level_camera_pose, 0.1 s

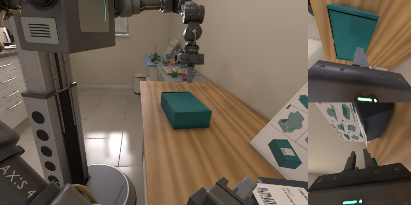R 176 260 221, 76 9 64, -12 99 1, 24. L 177 205 776, 3 98 -21, 99 0 14, 0. Base. Camera 366, 2 39 92, 100 -5 0
R544565305576509564488599501024 L544551444503598479599500514000 B500500500

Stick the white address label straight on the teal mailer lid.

R548571304577505564492600501024
